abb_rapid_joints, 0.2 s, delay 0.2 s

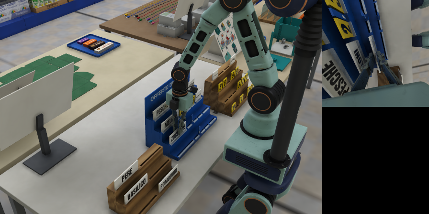R joints 3 22 13 136 -11 23 -70, 357 52 110, 0 0 -100, -100 1 0, 12. Torso joints 400. Base. Camera -241 1077 1049, 46 -68 -57, -83 -56 1
MoveAbsJ [2.6,21.6,12.7,135.7,-11.3,23.5,-69.9], vmax, fine, tool0;
g_MoveTo 12.1;
Set_torso [400.1];
Set_base [0.0,0.0,0.0];

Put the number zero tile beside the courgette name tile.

MoveAbsJ [3.7,19.5,13.8,135.7,-10.3,25.5,-70.9], vmax, fine, tool0;
g_MoveTo 14.0;
